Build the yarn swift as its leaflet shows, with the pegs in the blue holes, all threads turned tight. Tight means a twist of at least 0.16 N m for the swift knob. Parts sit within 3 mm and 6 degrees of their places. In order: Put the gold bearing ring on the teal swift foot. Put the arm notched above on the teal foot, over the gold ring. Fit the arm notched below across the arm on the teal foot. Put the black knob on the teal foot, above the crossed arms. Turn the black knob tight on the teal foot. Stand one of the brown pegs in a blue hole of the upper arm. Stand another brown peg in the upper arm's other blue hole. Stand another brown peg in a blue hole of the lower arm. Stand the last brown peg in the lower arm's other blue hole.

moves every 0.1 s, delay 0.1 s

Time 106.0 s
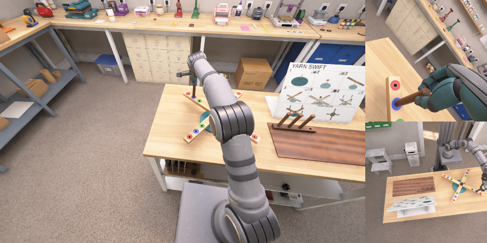C552 R517619405507600501507499600008t513529605i520550605m505549606e530568301 E508552

hold
Rt500506498i500498499m500496498
Rt501500500i500499500m500499500
Rt500499500i500501500m500501500
Rt500499500i500502500m500502500
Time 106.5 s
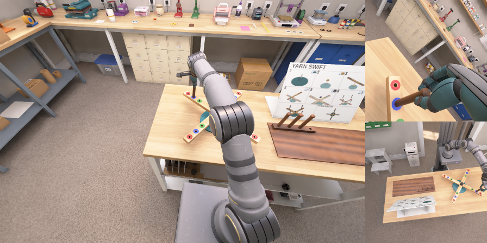C552 R517620405507600501507499600010t513528605i520551605m505550606e530568301 E508552

Rt500498500i500503500m500503500
Rt500498500i500503500m500503500
Rt500492499i500509500m500509499
Rt500491499i500510500m500510499
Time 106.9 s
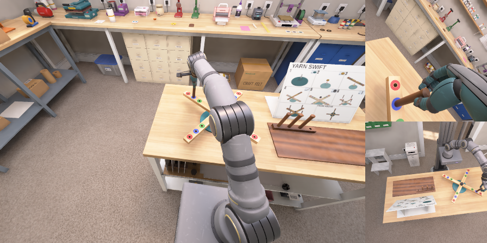C552 R517620405507600501507499600015t513526605i520553605m505552606e530568301 E508552

Ri500507501
Rt499495500i500503500
hold
hold
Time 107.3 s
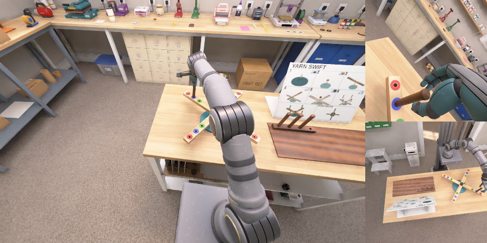C552 R517620405507600501507499600032t513517604i520562605m505562605e530568301 E508552

R501493500
R501482500
R508471497500501500500t500502500
R521463492500502500500t501506499i500498500m500498499
